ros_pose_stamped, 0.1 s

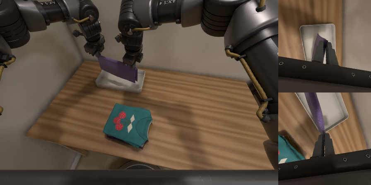R 615 33 253, 34 4 -94, 85 -45 28, 4. L 719 245 252, 39 18 -90, 84 -47 28, 9. Base. Head 0 52. Camera 125 0 644, 61 0 -79, 0 -100 0
right_pose: {position: {x: 0.6147, y: 0.0330, z: 0.2529}, orientation: {x: 0.837, y: 0.520, z: 0.157, w: 0.072}}
right_gripper: {position: 0.0043}
left_pose: {position: {x: 0.7187, y: 0.2453, z: 0.2522}, orientation: {x: 0.827, y: 0.516, z: 0.220, w: 0.030}}
left_gripper: {position: 0.0085}
base: {forward: 0.0000, left: 0.0000, turn_left: 0.000}
head: {pan: 0.000, tilt: 0.909}

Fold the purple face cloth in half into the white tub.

right_pose: {position: {x: 0.6297, y: 0.0312, z: 0.2520}, orientation: {x: 0.826, y: 0.530, z: 0.176, w: 0.083}}
right_gripper: {position: 0.0019}
left_pose: {position: {x: 0.7299, y: 0.2442, z: 0.2512}, orientation: {x: 0.817, y: 0.525, z: 0.236, w: 0.038}}
left_gripper: {position: 0.0052}
head: {pan: -0.001, tilt: 0.909}
